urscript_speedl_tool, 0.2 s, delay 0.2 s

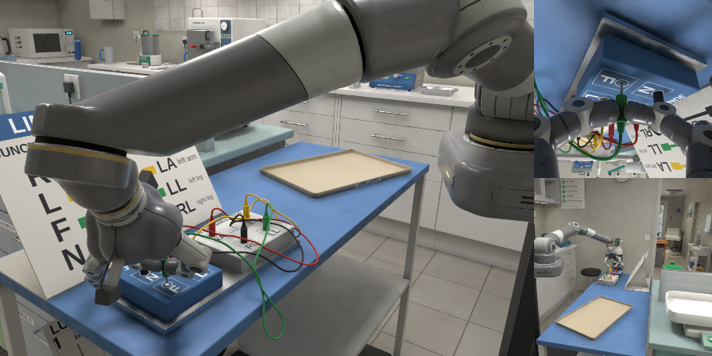R -145 333 560, 9 80 59, -98 -3 19, 4, tips 0 -16 158, 30 95 176, 0 11 161, -30 95 176. Base. Camera 409, 0 33 94, 100 -1 0

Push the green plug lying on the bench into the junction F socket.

speedl(in_tool([0.014, -0.001, 0.016, 0.00, 0.00, 0.00]), a=5)
rq_move(255)
set_thumb([0.000, 0.000, 0.000])
set_index([0.000, 0.000, 0.000])
set_middle([0.000, 0.000, 0.000])
set_ring([0.000, 0.000, 0.000])
set_base([0.000, 0.000, 0.00])
